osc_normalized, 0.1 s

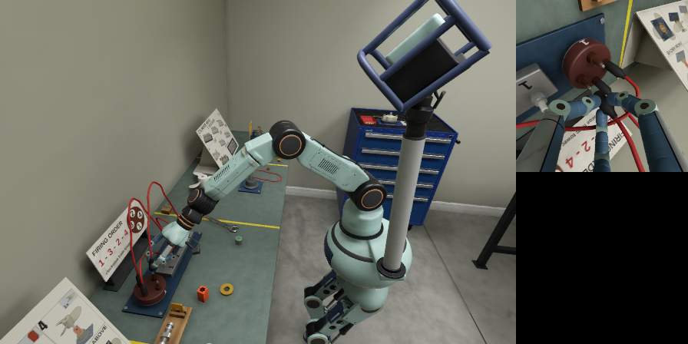R 686 270 123, 55 51 -66, 50 44 75, 13, tips 0 -10 145, 14 8 146, -15 8 147. Base. Camera 310 907 857, 6 -86 -50, -100 -8 2

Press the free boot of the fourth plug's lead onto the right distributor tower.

[-0.001, 0.002, -0.004, 0.000, 0.000, 0.000, 1.00, 0.000, -0.019, 0.013, 0.025, 0.013, 0.019, -0.025, 0.013, 0.025, 0.000, 0.000, 0.000]
